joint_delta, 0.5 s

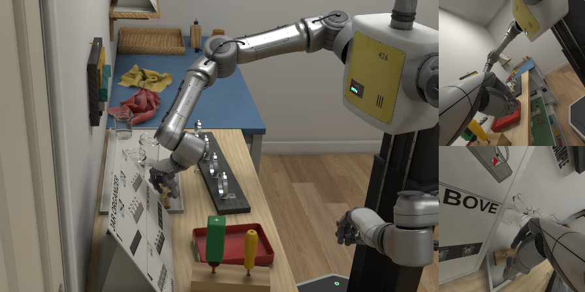R joints 77 28 -98 58 -115 85 -66, 680 -189 42, -16 -8 -98, 45 -89 0, 9, tips 17 32 122, 18 69 123, 7 47 80, -11 43 71. L joints 7 79 -13 104 143 -74 -87, 431 372 193, -3 -47 -88, 6 88 -47, 0, tips 19 -53 132, 24 -61 136, 6 -49 132, -11 -55 131. Torso joints 817. Camera 1207 1177 968, -41 -79 -46, -90 43 6

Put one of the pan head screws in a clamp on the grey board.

R487487497477494487498500t500500500i499500500m500500499r500500500 L500500500500500500500501t502479489i497519492m500502499r500500500
